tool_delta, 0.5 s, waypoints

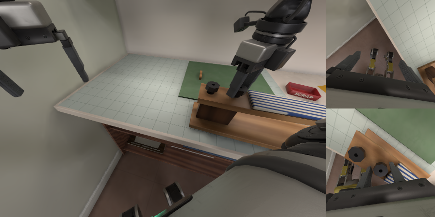R 212 182 249, 0 100 0, 87 0 49, 49. L -235 127 199, 0 100 0, 90 0 43, 110. Base. Camera 331, 0 72 69, 100 0 0

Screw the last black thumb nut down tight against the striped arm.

R500500500500500500475 L500500500 B500500500
